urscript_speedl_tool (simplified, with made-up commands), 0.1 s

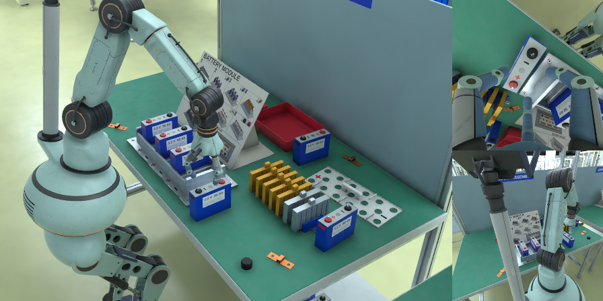R -55 1010 1371, -1 100 1, -56 -1 83, 69, tips 0 -43 147, 37 21 146, -37 21 146. Base. Camera 1153, 0 56 83, 100 0 0

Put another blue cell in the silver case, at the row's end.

speedl(in_tool([0.000, -0.002, 0.004, 0.02, -0.01, 0.00]), a=5)
rq_move(130)
set_thumb([0.000, 0.000, 0.000])
set_index([0.000, 0.000, 0.000])
set_middle([0.000, 0.000, 0.000])
set_base([0.000, 0.000, 0.00])
